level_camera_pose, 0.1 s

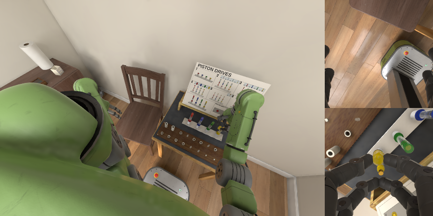R 362 646 298, 0 100 -1, -27 1 96, 10, tips 19 -14 146, 18 13 147, -18 6 146, -18 -5 146. L -338 640 365, 0 100 0, 100 0 4, 126, tips 18 74 147, 18 -74 147, -18 -74 147, -18 74 147. Base. Camera 825, 0 84 55, 100 0 0
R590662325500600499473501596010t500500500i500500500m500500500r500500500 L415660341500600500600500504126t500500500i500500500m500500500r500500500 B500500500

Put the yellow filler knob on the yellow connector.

R599661328500600500472500596000t500509496i500486494m500489495r500511495
